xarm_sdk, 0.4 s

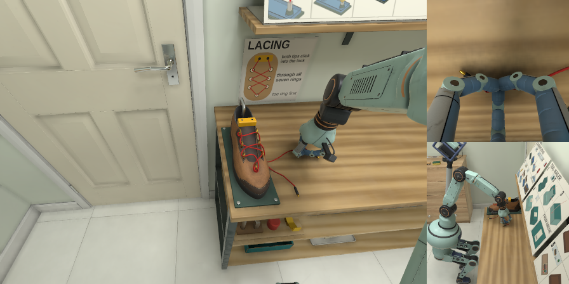R 480 -128 828, 15 0 -99, 56 82 8, 0, tips 0 -5 134, 7 4 135, -7 5 135. Base. Head -5 46. Camera 92 203 1305, 70 -6 -72, -8 -100 0
arm.set_servo_cartesian([479.8, -127.7, 828.4, 175.3, 7.0, 145.2])
arm.set_gripper_position(0)
arm.move_thumb(0.0, -4.9, 133.8)
arm.move_index(6.9, 3.8, 134.6)
arm.move_middle(-6.7, 4.5, 134.5)
base.move(0.0, 0.0, 0.0)
head.move(-4.7, 45.8)

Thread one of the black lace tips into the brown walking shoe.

arm.set_servo_cartesian([480.3, -127.7, 827.3, 175.2, 7.1, 145.2])
arm.move_thumb(0.0, -3.9, 130.8)
arm.move_index(2.9, 1.8, 129.6)
arm.move_middle(-2.7, 1.5, 129.5)
base.move(0.1, 0.0, 0.0)
head.move(-4.9, 45.8)
